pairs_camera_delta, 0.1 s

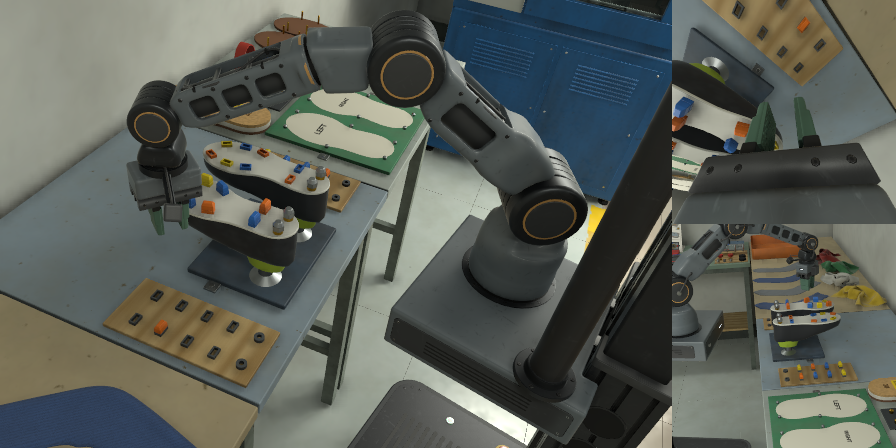R -260 -7 956, -9 76 65, -87 25 -42, 26. Base. Camera 830, 10 -75 -65

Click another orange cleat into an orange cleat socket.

position x=-9 y=+51 z=-13 rotation rx=-2.3 ry=+16.9 rz=+14.6 | base forward=+0 left=+0 turn_left=+0.0
